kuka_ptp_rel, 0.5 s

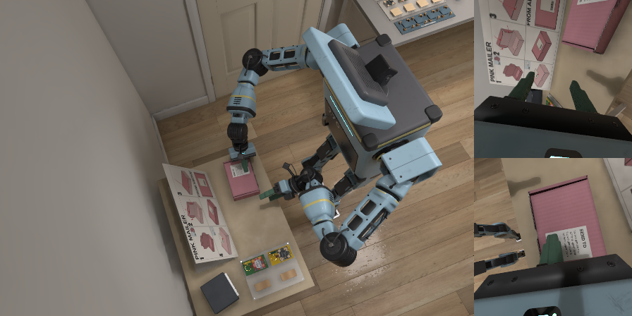R joints 71 39 -86 94 83 -50 -35, 451 -91 62, 5 52 -85, 100 -9 1, 0. L joints 84 30 -115 128 0 -89 19, 423 91 149, 84 -9 -54, -53 5 -84, 70. Torso joints 499. Base. Camera 615 459 1576, -9 -38 -92, -93 35 -5

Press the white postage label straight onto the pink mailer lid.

R: PTP_REL {A1 2.72, A2 3.66, A3 1.86, A4 5.28, A5 1.41, A6 -3.43, A7 1.77}
R: GRIP(40.0)
L: PTP_REL {A1 -0.11, A2 -0.04, A3 -0.07, A4 0.15, A5 -0.13, A6 -0.23, A7 0.06}
